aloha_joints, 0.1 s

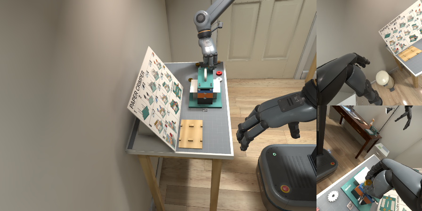R joints 85 58 -119 72 -16 56 68, 566 -172 942, -1 3 -100, -20 98 3, 17, tips 17 29 123, 25 62 125, 6 63 125, -13 40 58. L joints -26 88 38 105 -91 67 -172, 479 426 1159, 0 0 -100, -100 -1 0, 96, tips 17 13 122, 29 -106 123, 6 -107 125, -18 -107 121. Torso joints 727. Base. Camera 642 778 1609, 17 -70 -69, -99 -10 -14
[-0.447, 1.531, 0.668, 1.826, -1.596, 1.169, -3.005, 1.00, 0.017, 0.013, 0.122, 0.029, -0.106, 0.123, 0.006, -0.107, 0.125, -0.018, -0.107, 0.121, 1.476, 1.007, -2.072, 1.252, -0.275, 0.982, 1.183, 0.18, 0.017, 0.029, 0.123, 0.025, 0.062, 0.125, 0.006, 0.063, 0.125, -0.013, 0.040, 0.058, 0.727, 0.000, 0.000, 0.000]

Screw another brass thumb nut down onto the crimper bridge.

[-0.447, 1.530, 0.668, 1.825, -1.597, 1.168, -3.007, 1.00, 0.017, 0.013, 0.122, 0.029, -0.106, 0.123, 0.006, -0.107, 0.125, -0.018, -0.107, 0.121, 1.425, 1.179, -2.028, 1.504, -0.199, 0.618, 1.388, 0.02, 0.018, 0.042, 0.120, 0.024, 0.055, 0.123, 0.006, 0.058, 0.123, -0.013, 0.041, 0.057, 0.727, 0.000, 0.000, 0.000]
